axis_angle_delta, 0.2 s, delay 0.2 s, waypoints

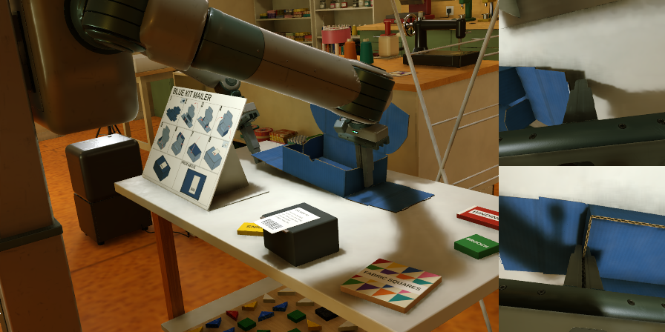R 718 -73 26, 17 12 -98, -7 99 11, 2. L 650 333 23, 6 -47 -88, -6 88 -47, 0. Base. Camera -245 -1100 516, 49 82 -29, 84 -54 -10

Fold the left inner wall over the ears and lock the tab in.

right position: 0.0 0.0 0.0; rotation: -1.00 -0.10 0.01 2.4; gripper: 0.0
left position: 0.3 -3.9 4.9; rotation: -0.59 -0.31 -0.75 0.6
base: 0.0 0.1 0.0
